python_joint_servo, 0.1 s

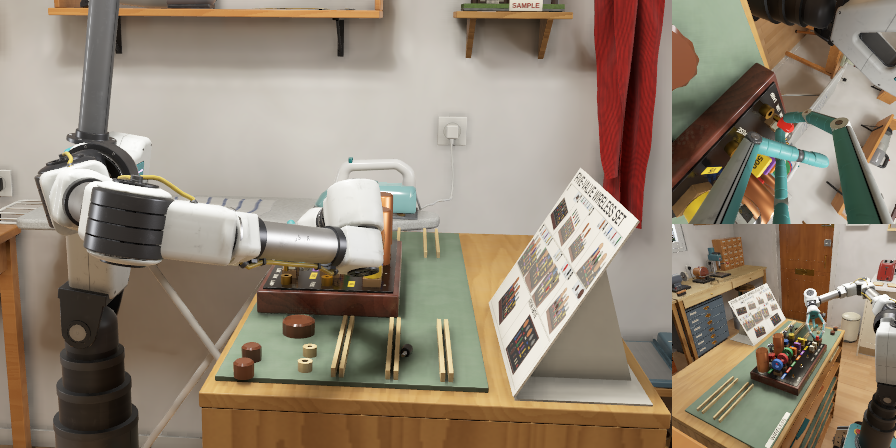R joints 112 63 -115 108 -25 74 86, 398 -78 106, -45 74 -50, -22 44 87, 39, tips 0 54 154, 12 -1 198, -12 0 199. Torso joints 237. Base. Camera 610 -1574 527, -8 97 -23, 100 9 1
arm.servo_j([1.961, 1.100, -2.004, 1.877, -0.444, 1.284, 1.501])
arm.gripper.move(0.039)
arm.move_thumb(0.000, 0.054, 0.154)
arm.move_index(0.012, -0.001, 0.198)
arm.move_middle(-0.012, 0.000, 0.199)
torso.move(0.237)
base.move(0.000, 0.000, 0.000)

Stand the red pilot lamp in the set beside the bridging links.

arm.servo_j([1.954, 1.101, -2.006, 1.876, -0.448, 1.281, 1.495])
arm.gripper.move(0.040)
arm.move_thumb(0.000, 0.053, 0.154)
arm.move_index(-0.012, -0.004, 0.189)
arm.move_middle(0.013, -0.003, 0.190)
